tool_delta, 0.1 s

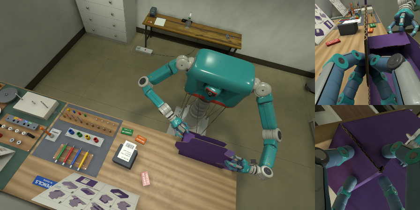R 269 1012 405, 68 44 -59, 33 -90 -29, 49, tips 0 -31 123, 33 0 123, 0 31 123, -31 0 123. L 484 930 206, -95 1 31, 24 -60 77, 0, tips 0 7 122, 8 0 122, 0 -7 123, -8 0 123. Base. Camera 1077, 7 85 52, 100 -8 0

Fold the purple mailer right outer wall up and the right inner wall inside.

R498502502500500500502t500499500i501500500m500500500r497500501 L498500503500499499499t499482487i478497485m497531474r532498472 B500500500
